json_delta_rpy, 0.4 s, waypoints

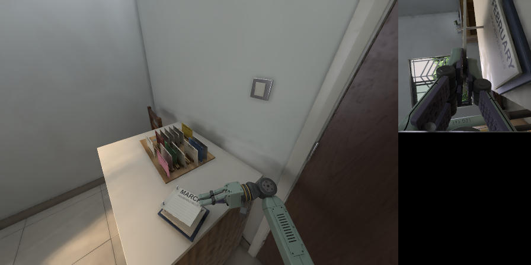R 547 61 73, -34 94 -10, -4 -12 -99, 3. Base. Camera 245 18 552, 85 17 -50, 20 -98 0

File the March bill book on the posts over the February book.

{"arm": {"position": {"x": -0.4, "y": 2.0, "z": -28.0}, "rotation": {"roll": -2.7, "pitch": 0.9, "yaw": -0.1}, "grip": 0.15}}
